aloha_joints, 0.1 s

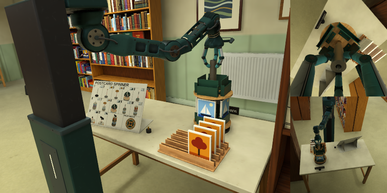R joints 24 69 55 20 -88 153, 669 -224 1095, 0 0 -100, -99 -14 0, 29, tips 0 -22 152, 20 12 152, -20 12 152. Torso joints 665. Base. Camera -429 -679 1333, 71 62 -32, 64 -77 -8
[0.426, 1.204, 0.953, 0.357, -1.543, 2.676, 0.20, 0.000, -0.022, 0.152, 0.020, 0.012, 0.152, -0.020, 0.012, 0.152, 0.665, 0.000, 0.000, 0.000]

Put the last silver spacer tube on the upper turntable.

[0.426, 1.199, 0.966, 0.357, -1.548, 2.679, 0.10, 0.000, -0.012, 0.148, 0.006, 0.004, 0.146, -0.007, 0.004, 0.146, 0.665, 0.000, 0.000, 0.001]
